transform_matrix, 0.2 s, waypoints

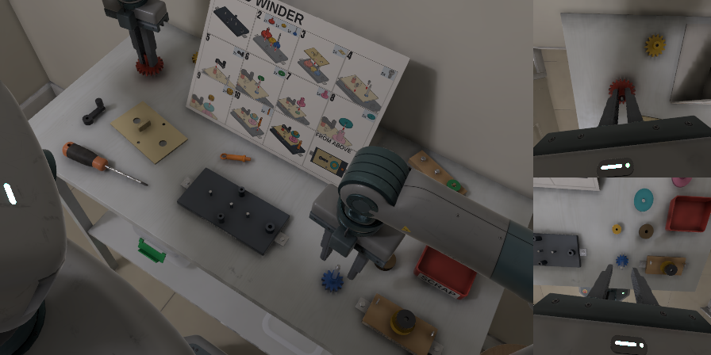R 412 -161 102, 0 0 -100, -9 -100 0, 44. L 634 465 49, 0 0 -100, 17 -98 0, 15. Base. Camera 79 -204 850, 46 27 -85, 54 -84 3
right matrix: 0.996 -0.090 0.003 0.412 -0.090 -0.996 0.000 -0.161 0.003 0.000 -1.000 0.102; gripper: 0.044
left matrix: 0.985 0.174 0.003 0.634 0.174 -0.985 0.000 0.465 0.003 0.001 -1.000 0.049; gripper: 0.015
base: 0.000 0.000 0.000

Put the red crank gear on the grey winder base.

right matrix: 0.996 -0.090 0.003 0.412 -0.090 -0.996 0.001 -0.161 0.003 -0.001 -1.000 0.102
left matrix: 0.985 0.172 0.001 0.599 0.172 -0.985 -0.004 0.408 0.000 0.004 -1.000 0.075; gripper: 0.000
